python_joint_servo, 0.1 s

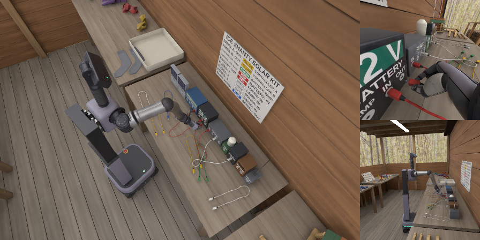R joints 102 20 4 84 57 50 34, 558 -383 849, 67 -18 -72, -26 -97 0, 2, tips 10 29 104, 14 49 106, 5 38 53, -8 36 46. Torso joints 834. Base. Camera -165 -856 2340, 37 36 -86, 71 -71 1
arm.servo_j([1.786, 0.356, 0.073, 1.464, 0.990, 0.865, 0.594])
arm.gripper.move(0.002)
arm.move_thumb(0.010, 0.029, 0.104)
arm.move_index(0.014, 0.049, 0.106)
arm.move_middle(0.005, 0.038, 0.053)
arm.move_ring(-0.008, 0.036, 0.046)
torso.move(0.834)
base.move(0.000, 0.000, 0.000)

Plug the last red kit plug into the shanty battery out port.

arm.servo_j([1.783, 0.355, 0.075, 1.444, 1.030, 0.858, 0.547])
arm.gripper.move(0.000)
arm.move_thumb(0.015, 0.056, 0.091)
arm.move_index(0.019, 0.021, 0.091)
arm.move_middle(0.005, 0.038, 0.052)
